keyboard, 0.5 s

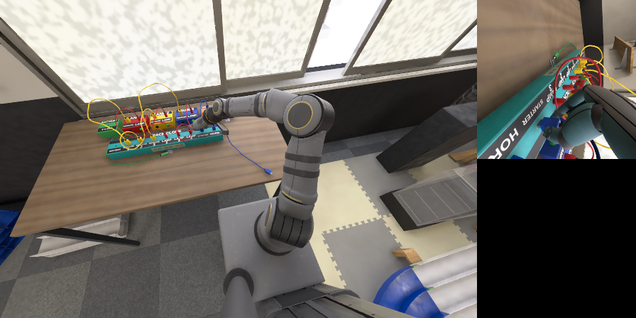R -173 557 518, -10 85 52, -97 3 -25, 2, tips 12 30 104, 13 53 105, 5 38 53. Base. Camera 626, 0 85 53, 100 0 0

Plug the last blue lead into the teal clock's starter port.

> d3 f4 w1 k1 e4 j6 x2 thumb 4 18 -13 index 4 -18 -13
